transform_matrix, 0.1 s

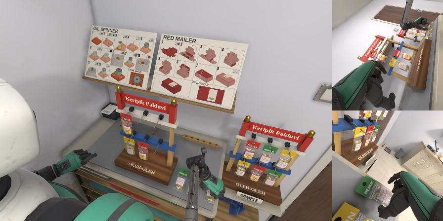R 481 -365 39, 1 1 -100, 0 -100 -1, 47, tips 15 5 122, 15 90 125, 6 43 74, -10 40 66, -21 39 60. L 342 209 163, 84 -8 -54, -35 67 -66, 39, tips 15 -9 115, 15 -84 116, 6 -43 74, -10 -40 66, -21 -39 59. Base. Camera -19 -302 841, 76 29 -59, 37 -93 3
right matrix: 1.000 0.004 0.008 0.481 0.004 -1.000 0.005 -0.365 0.009 -0.005 -1.000 0.039; gripper: 0.047; thumb: 0.015 0.005 0.122; index: 0.015 0.090 0.125; middle: 0.006 0.043 0.074; ring: -0.010 0.040 0.066; little: -0.021 0.039 0.060
left matrix: -0.412 -0.355 0.839 0.342 -0.741 0.667 -0.082 0.209 -0.530 -0.656 -0.538 0.163; gripper: 0.039; thumb: 0.015 -0.009 0.115; index: 0.015 -0.084 0.116; middle: 0.006 -0.043 0.074; ring: -0.010 -0.040 0.066; little: -0.021 -0.039 0.059
base: 0.000 0.000 0.000

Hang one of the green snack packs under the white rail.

right matrix: 1.000 0.004 0.007 0.481 0.004 -1.000 -0.002 -0.359 0.007 0.002 -1.000 0.038; gripper: 0.041; thumb: 0.015 0.009 0.119; index: 0.015 0.085 0.120; middle: 0.006 0.044 0.075
left matrix: -0.412 -0.355 0.839 0.342 -0.741 0.667 -0.082 0.209 -0.530 -0.656 -0.537 0.163; gripper: 0.040; index: 0.014 -0.084 0.116; middle: 0.006 -0.044 0.074; little: -0.022 -0.039 0.059
